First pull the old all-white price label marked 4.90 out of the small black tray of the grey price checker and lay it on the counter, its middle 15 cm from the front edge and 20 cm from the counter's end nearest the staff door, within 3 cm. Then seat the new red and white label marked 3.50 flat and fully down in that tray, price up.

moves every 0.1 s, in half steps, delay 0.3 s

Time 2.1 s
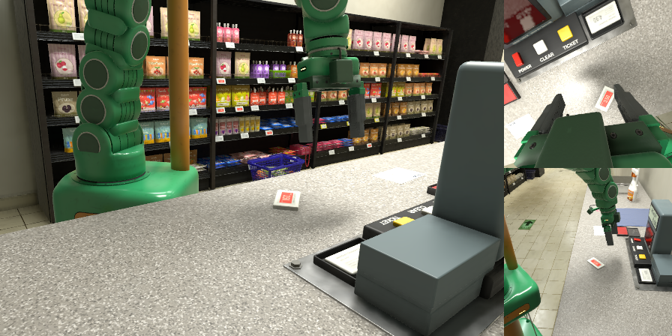C515 R538536407513597480409503458094e473436439

R493526405490480496500
R500530412491484498500e494536444
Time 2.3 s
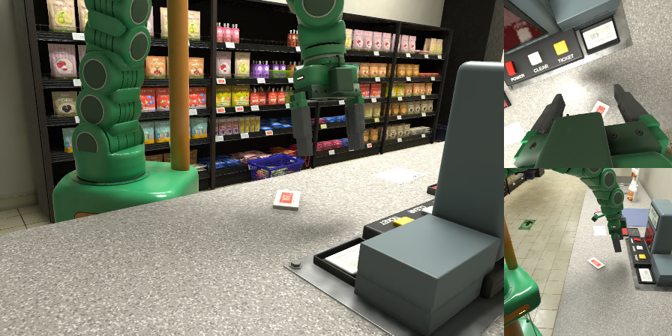C515 R536539396515596477413502451094e471438433

R515536420494490498500e512542447
R527544430496496499500e531546456
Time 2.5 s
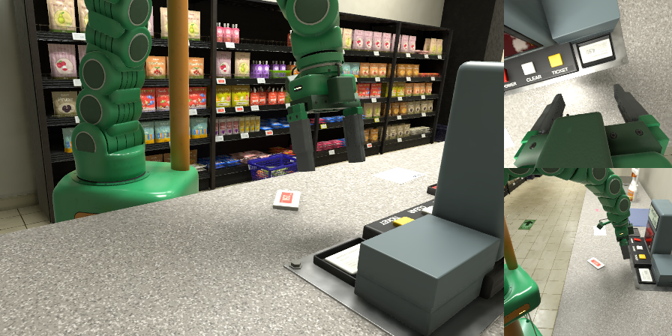C515 R535542386519595475418501443094e469441426

R528538447
R522524466
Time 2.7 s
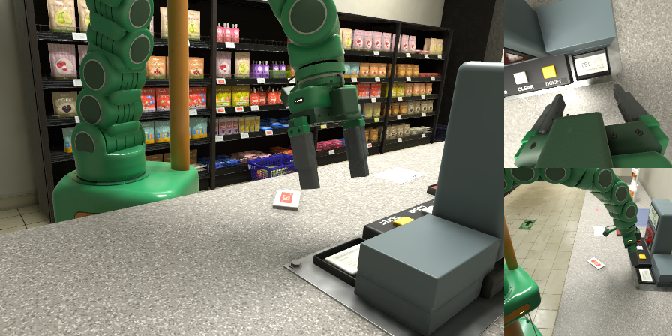C515 R536546374521594474421501439094e469448416

R515514484
R507506495
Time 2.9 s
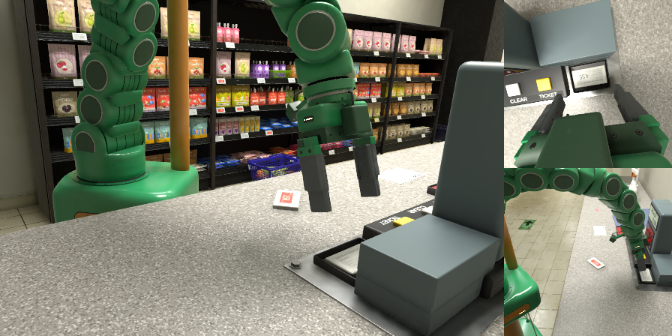C515 R538550369521594474421500438094e471450414

hold
hold
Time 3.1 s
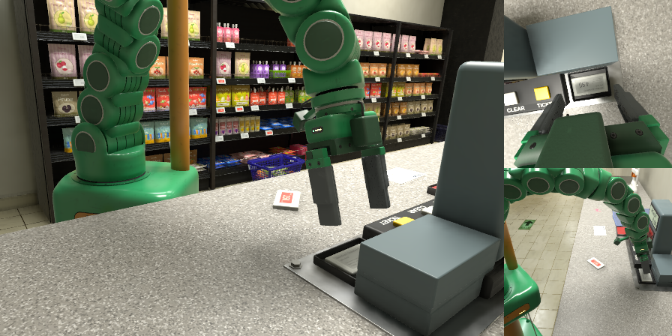C515 R540552366521594473421500438094e474453412

R502508494
R506516487
